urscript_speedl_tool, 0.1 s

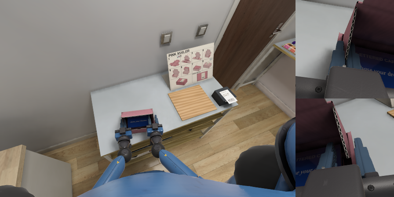R 30 785 385, -11 22 97, 99 4 11, 33. L -158 787 359, -17 23 96, 98 -3 18, 6. Base. Head -8 56. Camera 887, 0 83 56, 100 0 0

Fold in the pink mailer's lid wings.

speedl(in_tool([0.001, -0.001, -0.096, 0.00, 0.00, 0.00]), a=5) # right
rq_move(92) # right
speedl(in_tool([-0.002, -0.005, 0.001, -0.03, 0.03, 0.09]), a=5) # left
rq_move(255) # left
set_base([0.000, 0.000, 0.00])
set_head([0.00, 0.00])
